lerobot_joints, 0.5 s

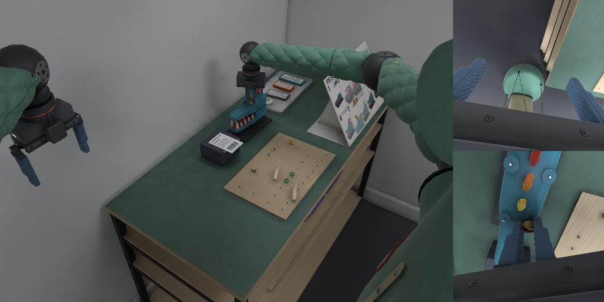R joints 69 59 -76 58 83 -80 -118, 869 -741 154, 0 -1 -100, -89 -45 0, 15. L joints 101 38 -88 100 100 -97 63, 783 115 499, 0 0 -100, 0 -100 0, 110. Torso joints 769. Base. Camera 153 374 1007, 46 -61 -65, -81 -58 -4
{"right_j1.pos": 69.3, "right_j2.pos": 58.5, "right_j3.pos": -76.2, "right_j4.pos": 57.6, "right_j5.pos": 82.5, "right_j6.pos": -80.3, "right_j7.pos": -118.1, "right_grip.pos": 13, "left_j1.pos": 100.8, "left_j2.pos": 37.6, "left_j3.pos": -87.7, "left_j4.pos": 100.0, "left_j5.pos": 99.7, "left_j6.pos": -97.1, "left_j7.pos": 63.1, "left_grip.pos": 100, "t1.pos": 769.1, "forward.pos": 0.0, "left.pos": 0.0, "turn_left.pos": 0.0}

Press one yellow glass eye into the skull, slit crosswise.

{"right_j1.pos": 69.7, "right_j2.pos": 57.9, "right_j3.pos": -78.2, "right_j4.pos": 56.3, "right_j5.pos": 83.7, "right_j6.pos": -79.0, "right_j7.pos": -118.7, "right_grip.pos": 0, "left_j1.pos": 100.8, "left_j2.pos": 37.3, "left_j3.pos": -87.7, "left_j4.pos": 99.6, "left_j5.pos": 99.7, "left_j6.pos": -97.1, "left_j7.pos": 63.0, "left_grip.pos": 100, "t1.pos": 767.8, "forward.pos": 0.0, "left.pos": 0.0, "turn_left.pos": 0.0}
